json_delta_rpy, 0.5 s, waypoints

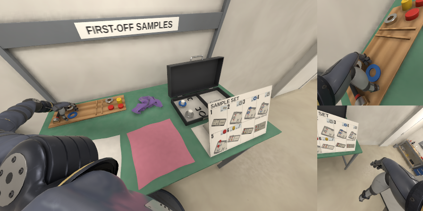R 386 -473 1224, 0 0 -100, 100 0 0, 96, tips 15 -12 123, 21 106 124, 4 106 125, -13 107 122, -28 104 102. L 212 817 874, 1 1 -100, -93 -37 -2, 75, tips 14 0 124, 24 -90 125, 6 -91 125, -10 -40 66, -21 -39 60. Base. Head 32 46. Camera 118 40 1460, 59 37 -72, 52 -85 0

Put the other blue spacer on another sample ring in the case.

{"right": {"position": {"x": 0.3, "y": 1.7, "z": 0.6}, "rotation": {"roll": -0.1, "pitch": 0.0, "yaw": 0.0}}, "left": {"position": {"x": -1.3, "y": 0.4, "z": -5.2}, "rotation": {"roll": 0.1, "pitch": -0.4, "yaw": -0.1}, "grip": 0.55, "thumb": {"thumb_x": 0.7, "thumb_y": -6.8, "thumb_z": -0.4}, "index": {"index_x": 0.0, "index_y": 9.7, "index_z": 0.0}, "middle": {"middle_x": 0.0, "middle_y": 8.0, "middle_z": -0.1}, "ring": {"ring_x": 0.0, "ring_y": -0.5, "ring_z": -0.2}, "little": {"little_x": -0.2, "little_y": -0.5, "little_z": -0.3}}}
